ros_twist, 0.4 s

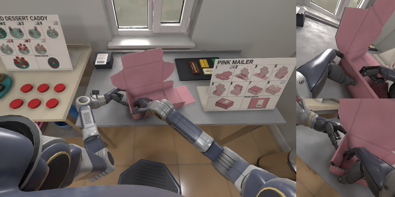R 415 123 795, -14 31 -94, 90 44 2, 68, tips 14 6 125, 29 90 125, 6 88 125, -9 40 66, -21 39 60. L 483 204 812, 7 -90 -42, -100 -9 4, 88, tips 18 1 126, 24 -98 126, 6 -106 125, -10 -40 66, -22 -39 60. Base. Head 10 57. Camera 102 14 1429, 54 10 -84, 18 -98 0

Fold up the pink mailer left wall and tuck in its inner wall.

right_twist: {linear: {x: -0.004, y: -0.010, z: -0.038}, angular: {x: -0.03, y: 0.06, z: 0.00}}
right_gripper: {position: 0.066}
right_thumb: {thumb_x: 0.000, thumb_y: 0.000, thumb_z: 0.000}
right_index: {index_x: -0.007, index_y: -0.004, index_z: 0.000}
right_middle: {middle_x: 0.000, middle_y: 0.000, middle_z: 0.000}
right_ring: {ring_x: 0.000, ring_y: 0.000, ring_z: 0.000}
right_little: {little_x: 0.000, little_y: 0.000, little_z: 0.000}
left_twist: {linear: {x: -0.001, y: 0.000, z: 0.000}, angular: {x: 0.00, y: 0.00, z: 0.00}}
left_gripper: {position: 0.074}
left_thumb: {thumb_x: -0.005, thumb_y: 0.023, thumb_z: -0.002}
left_index: {index_x: -0.003, index_y: -0.005, index_z: 0.000}
left_middle: {middle_x: 0.000, middle_y: 0.000, middle_z: 0.000}
left_ring: {ring_x: 0.000, ring_y: 0.000, ring_z: 0.000}
left_little: {little_x: 0.000, little_y: 0.000, little_z: 0.000}
cmd_vel: {linear: {x: 0.000, y: 0.000}, angular: {z: 0.000}}
head: {pan: 0.00, tilt: 0.00}
